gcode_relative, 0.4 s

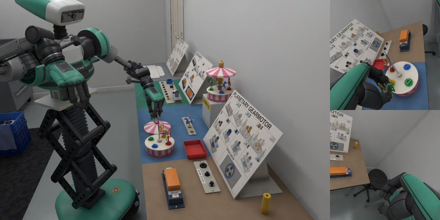R 502 -400 1211, -1 -1 -100, 99 -17 -1, 13, tips 15 33 124, 24 61 126, 6 61 125, -10 40 66, -21 39 60. L 464 82 948, 1 -16 -99, -95 32 -6, 9, tips 15 -36 124, 24 -60 125, 6 -60 125, -10 -42 56, -22 -42 51. Base. Camera 1063 -892 1512, -43 79 -43, 89 46 -4

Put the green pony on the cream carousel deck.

T1 G91 G1 X0.0 Y0.0 Z0.0 A0.0 B0.0 C0.0 S12.5
T2 G91 G1 X10.6 Y-50.5 Z-23.4 A-0.4 B0.1 C12.9 S0.0
